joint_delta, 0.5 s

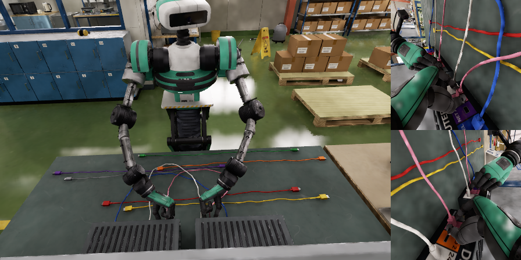R joints 47 18 -44 55 74 -47 -107, 641 -88 45, 64 2 -77, -14 99 -9, 3, tips 23 36 123, 16 63 126, 7 45 63, -10 43 56, -22 42 50. L joints 43 21 -46 63 72 -42 -109, 631 81 47, 72 -3 -69, 18 97 15, 3, tips 23 -35 124, 16 -62 126, 7 -45 63, -10 -43 56, -22 -42 51. Torso joints 337. Base. Camera 1079 38 795, -81 0 -59, 2 100 -3

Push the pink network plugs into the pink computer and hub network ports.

R466523505559479534546502t499499499i500501499m500500500r500499501l500500500 L475515506545474525564503t499502499i500499499m500500500r500500500l500500500
